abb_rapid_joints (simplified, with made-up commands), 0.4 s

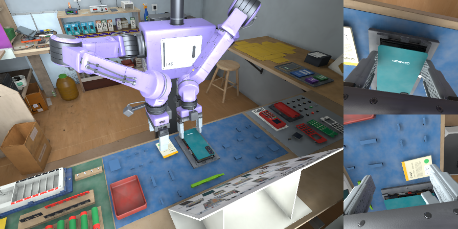R joints 113 50 66 107 73 97 106, 488 -205 139, 0 0 -100, -99 -13 0, 94. L joints 131 -11 47 106 -53 -48 113, 410 -47 46, 22 2 -97, -12 99 0, 76. Torso joints 730. Base. Camera 954 -294 618, -75 22 -62, 28 96 0
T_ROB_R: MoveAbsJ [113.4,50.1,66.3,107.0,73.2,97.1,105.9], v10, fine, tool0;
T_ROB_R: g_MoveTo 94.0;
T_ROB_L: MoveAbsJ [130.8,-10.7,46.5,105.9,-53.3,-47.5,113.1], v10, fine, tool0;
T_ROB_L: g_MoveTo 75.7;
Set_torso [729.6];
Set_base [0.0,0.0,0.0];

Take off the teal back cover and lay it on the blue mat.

T_ROB_R: MoveAbsJ [113.4,49.9,66.3,106.9,73.2,97.1,105.9], v10, fine, tool0;
T_ROB_L: MoveAbsJ [132.0,-4.8,45.2,108.9,-54.3,-48.0,110.0], v60, fine, tool0;
T_ROB_L: g_MoveTo 60.0;
